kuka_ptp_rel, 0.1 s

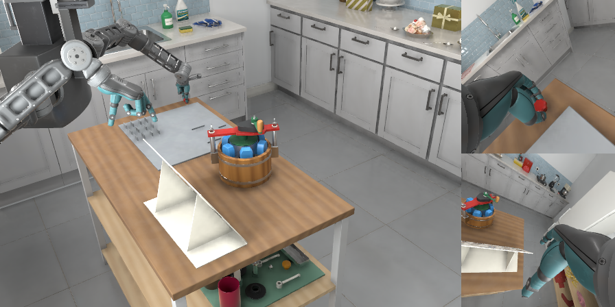R joints 93 96 -58 123 -82 85 -160, 399 -401 493, 0 0 -100, 98 18 0, 72, tips 15 -12 123, 16 105 124, 7 44 75, -10 40 66. L joints 59 86 -104 73 59 -58 121, 295 782 25, 0 0 -100, 34 -94 0, 24, tips 15 -27 124, 24 -67 125, 6 -66 125, -10 -43 56. Torso joints 478. Base. Camera 783 -1483 1035, -10 85 -51, 99 8 -6

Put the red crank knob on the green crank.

R: PTP_REL {A1 -0.01, A2 0.02, A3 -0.02, A4 0.06, A5 0.00, A6 -0.05, A7 0.05}
R: GRIP(71.4)
L: PTP_REL {A1 0.81, A2 1.42, A3 0.90, A4 1.71, A5 -0.44, A6 -1.50, A7 -0.62}
L: GRIP(9.3)
